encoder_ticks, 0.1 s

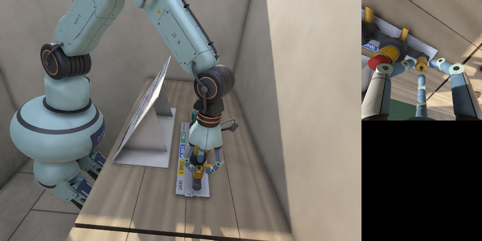R joints 29 30 94 6 48 59, 444 -261 93, 0 0 -100, -4 -100 0, 36, tips 0 -26 146, 23 13 146, -22 13 146. Torso joints 234. Base. Camera 370 -713 521, 1 85 -53, 100 4 8
2383,2389,3114,2117,2594,2720,36,0,-26,146,23,13,146,-22,13,146,234,0,0,2048

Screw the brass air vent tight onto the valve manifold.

2382,2391,3109,2115,2601,2426,36,0,-26,146,23,13,146,-22,13,146,234,0,0,2048
